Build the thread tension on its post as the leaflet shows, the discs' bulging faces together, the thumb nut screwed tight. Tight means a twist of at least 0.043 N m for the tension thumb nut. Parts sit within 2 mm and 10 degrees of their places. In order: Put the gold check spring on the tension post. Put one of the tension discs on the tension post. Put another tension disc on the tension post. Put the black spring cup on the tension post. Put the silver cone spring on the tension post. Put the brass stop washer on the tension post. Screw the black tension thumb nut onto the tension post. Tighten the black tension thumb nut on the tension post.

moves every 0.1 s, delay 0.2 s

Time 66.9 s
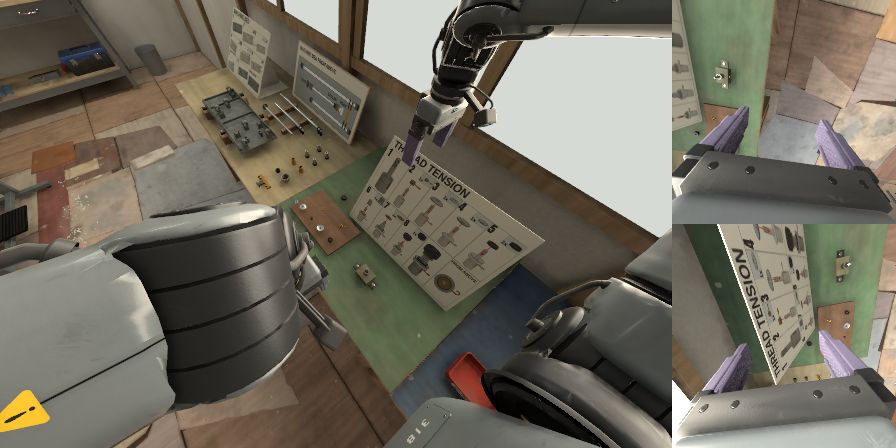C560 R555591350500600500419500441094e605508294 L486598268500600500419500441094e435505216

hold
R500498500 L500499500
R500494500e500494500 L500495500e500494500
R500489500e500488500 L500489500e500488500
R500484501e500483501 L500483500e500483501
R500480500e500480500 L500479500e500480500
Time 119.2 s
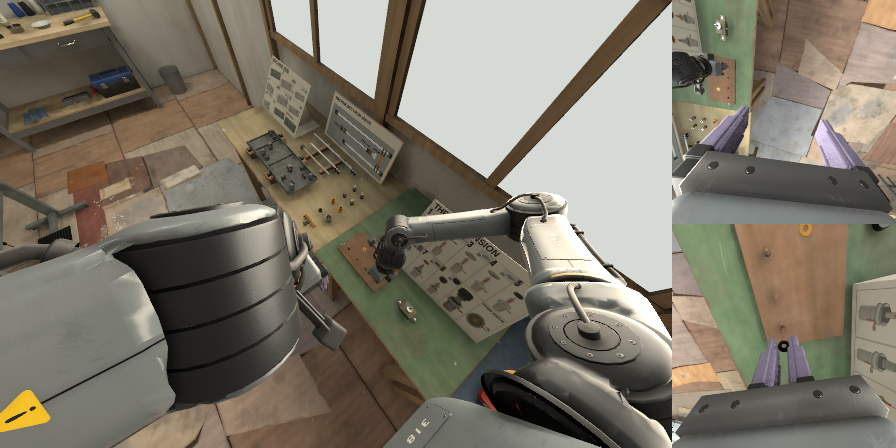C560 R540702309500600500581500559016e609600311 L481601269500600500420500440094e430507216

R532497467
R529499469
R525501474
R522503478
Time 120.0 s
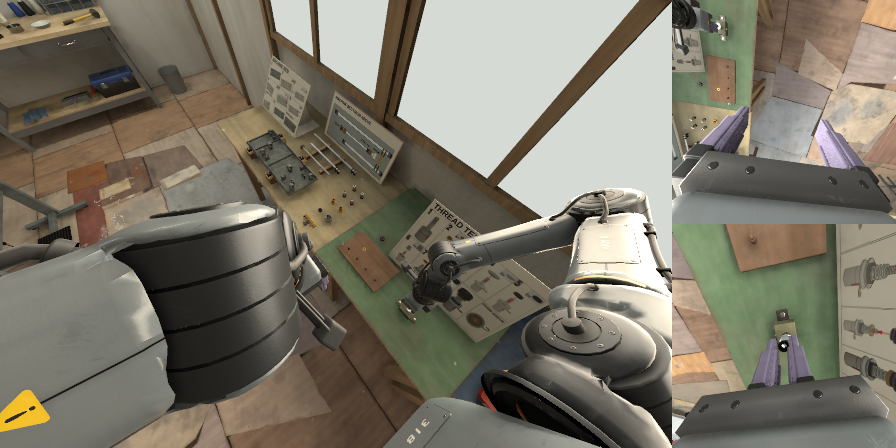C560 R562699286500600500580500559016e624589303 L481601269500600500420500440094e430507216

hold
hold
R500500500
hold
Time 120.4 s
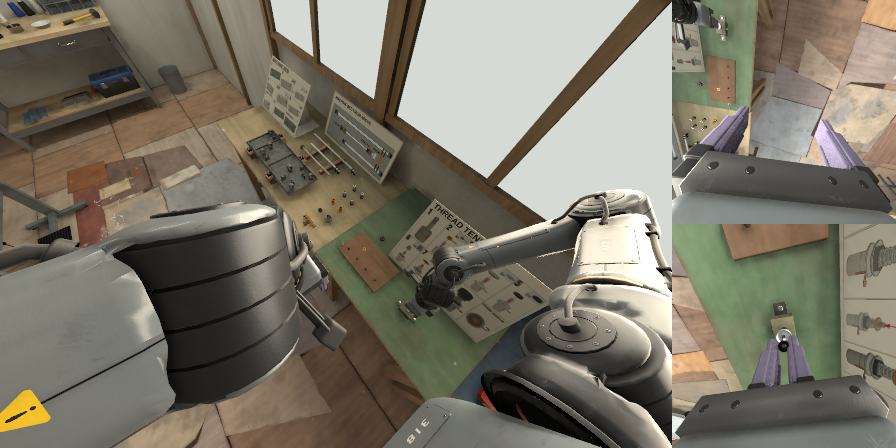C560 R564702284500600500580500559016e625589302 L481601269500600500420500440094e430507216

hold
R500502500
R500503500
R500504500
R500504501
R500505500
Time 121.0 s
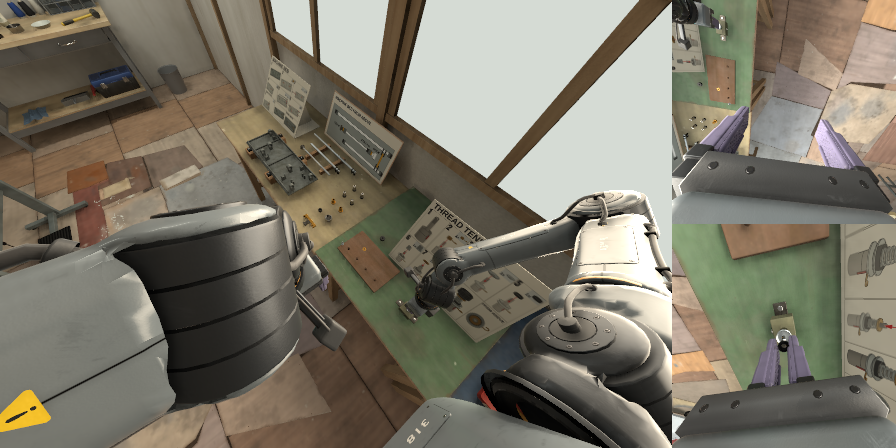C560 R564703284500600499580500559016e625590302 L481601269500600500420500440094e430507216

R499506500
R499508500501499500500
R500510500
R501509500
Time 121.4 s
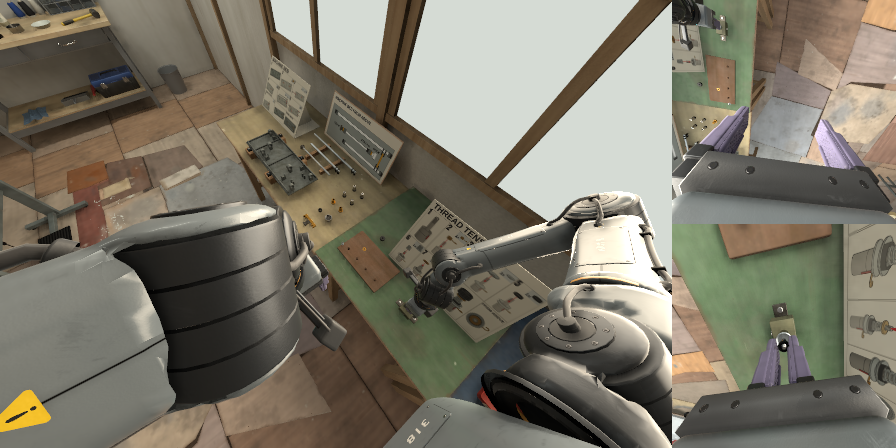C560 R564705284500600500580500560016e624591302 L481601269500600500420500440094e430507216

R500506500
hold
hold
hold
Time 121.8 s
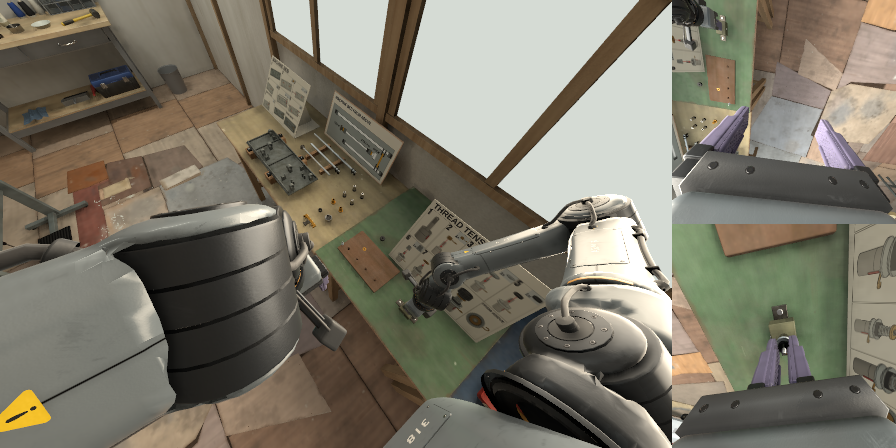C560 R564708284500600500580500560016e624593302 L481601269500600500420500440094e430507216

R500500500500500500510
hold
hold
hold
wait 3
